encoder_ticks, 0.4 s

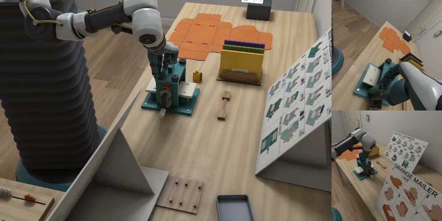R joints 32 37 75 69 -98 -67, 494 -399 137, -1 0 -100, 39 92 -1, 19, tips 16 29 124, 24 63 126, 7 63 125, -10 41 56, -22 41 52. Torso joints 428. Base. Camera 522 -1348 720, -1 79 -61, 100 0 -1
2412,2471,2904,2831,932,1282,19,16,29,124,24,63,126,7,63,125,-10,41,56,-22,41,52,428,0,0,2048

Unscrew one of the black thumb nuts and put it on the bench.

2209,2509,3167,2642,1197,1871,32,15,24,124,23,70,126,6,70,126,-10,40,63,-22,40,56,428,0,0,2049
